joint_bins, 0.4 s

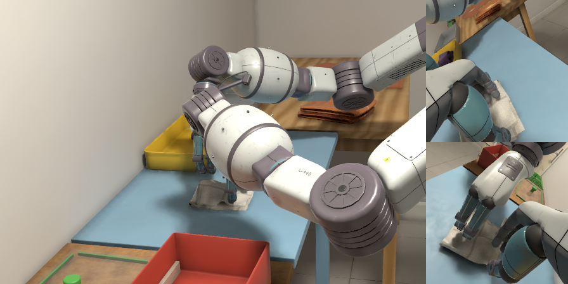R joints 73 33 -39 90 79 -84 -46, 746 -116 69, 0 -1 -100, 11 99 -1, 26, tips 21 35 153, 30 81 154, 6 81 155. L joints 80 28 -60 94 84 -75 -45, 674 -32 40, 0 1 -100, 15 99 1, 64, tips 21 -16 153, 30 -100 155, 6 -101 155. Torso joints 439. Base. Camera 489 1359 645, 16 -93 -33, -99 -14 -6

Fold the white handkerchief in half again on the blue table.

128 128 128 128 128 128 128 56 128 128 128 128 128 128 128 128 128 125 128 128 127 127 130 125 142 128 128 128 128 128 128 128 128 128 128 128 128 128
